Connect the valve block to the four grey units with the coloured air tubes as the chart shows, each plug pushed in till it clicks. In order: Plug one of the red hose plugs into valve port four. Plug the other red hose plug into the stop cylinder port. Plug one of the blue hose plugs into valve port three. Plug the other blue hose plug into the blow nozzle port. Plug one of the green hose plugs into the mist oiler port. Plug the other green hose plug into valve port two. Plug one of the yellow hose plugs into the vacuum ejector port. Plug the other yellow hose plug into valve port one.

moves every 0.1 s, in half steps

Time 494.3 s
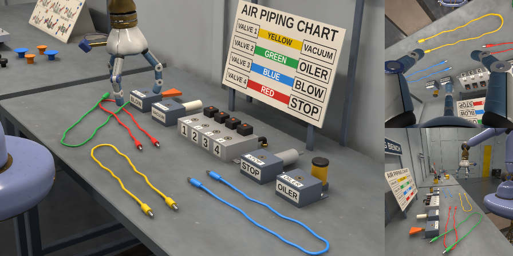C523 R465621583509600497535500594096t500440647i547527647m453527647e383533568

R513560591501534494500t500508500i491494500m509494500
R513562591499534493500t500508500i490494500m510494500
R515562591499532493500t500508500i490494500m510494500
R515560591499532493500t500508500i489494500m511494500
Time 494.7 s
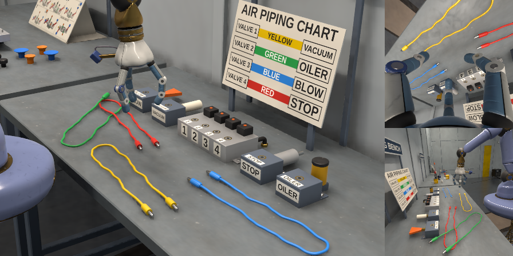C523 R468634602512599493557500582072t500450647i535520647m464520647e395535571

R515560591499532493500t500510500i489494500m511494500
R516560590499532493500t500512499i488494499m511494499
R516562590496532494500t500512499i495497499m505497499
R515564587496532494500t500512500i495497500m505497500
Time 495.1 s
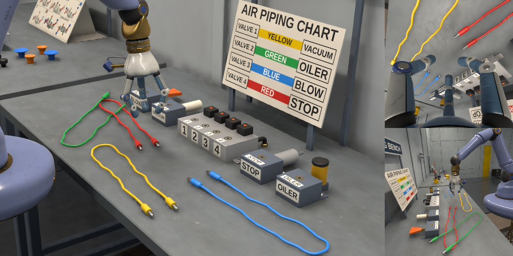C523 R471647621513598487575499566046t500464646i525514646m475514646e410541581

R514570584496532494500t500512500
R515572576498532495500t500503499i494496498m506497498
R511566561497528497500t500513495i481489491m519489491
R508554543497522497500t500501500i499499500m501499500
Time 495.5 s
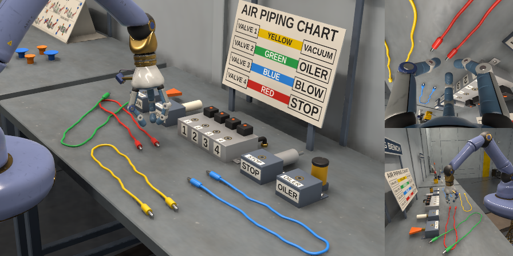C523 R473661636512597481587499549021t500476644i513508643m486508643e421552596

R504532521t500509498i492495497m508495497
Rt500497502i510506504m490506504
Rt500498502
Rm492505503
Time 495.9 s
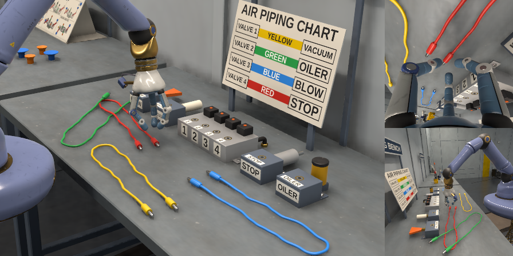C523 R473663637512597481589498546032t500475646i520511646m480512646e423555599

hold
hold
R508524501500502500500
R514546502
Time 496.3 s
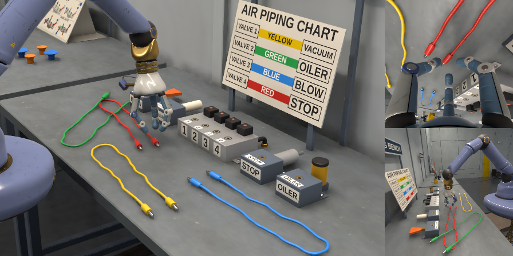C523 R474667637512597480589498545035t500474647i522513646m478513646e424556600

R513548501500502500500
R504534500
R498518499
R498508499
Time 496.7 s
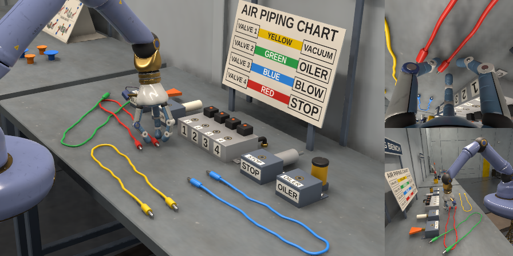C523 R475673638512597481589498545035t500474647i521513646m478513646e427560603

Ri501500501
hold
R501502498t500503500i500499501m502499500
R502500496t500506500i498498501m504498500
R502498494
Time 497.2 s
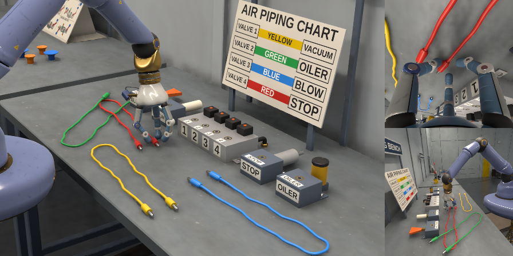C523 R476673638512597481589498545031t500477647i520512646m479512647e427560602

R502500494t500506500i497498501m504497500
R501502498t500506500i496498500m504497500
R500504500t500506500i496498500m504497500
R500506500t500506500i496498500m504498500
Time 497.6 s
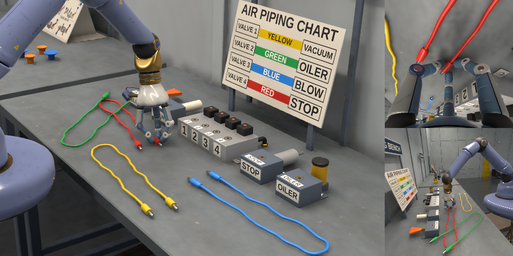C523 R476673637512597481589498545020t500484647i516510646m484509647e427560602

Rt500500499i497498501m501500500
Rt500507497i494496497m509495496
Rt500520488i479487486m524485484
R501506498t500531479i468480471m534479470
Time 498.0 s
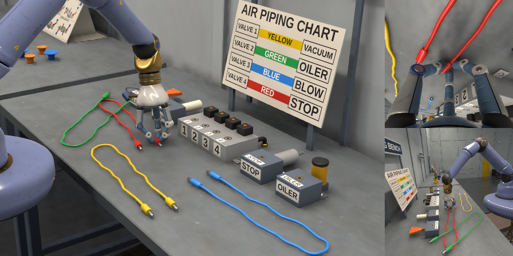C523 R476673637512597481589498545012t500485647i512509645m490509645e427560602

Rt500534476i466478467m533478467
Rt500530480i472480474m524479475
Rt500532478i469478471m525477473
R502500501
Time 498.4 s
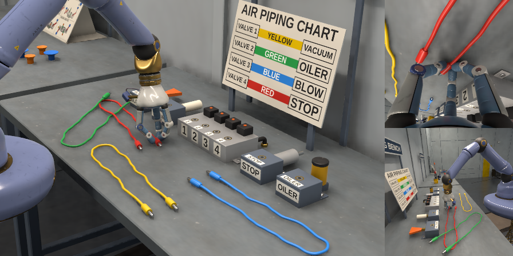C523 R476674637512597480589498545008t500487646i509509643m498510642e427561603

R500490500
R500478500t500530480i471479474m522478476
R500456500t500525485i476482481m516482483
R501442498t500524486i478483482m515482484
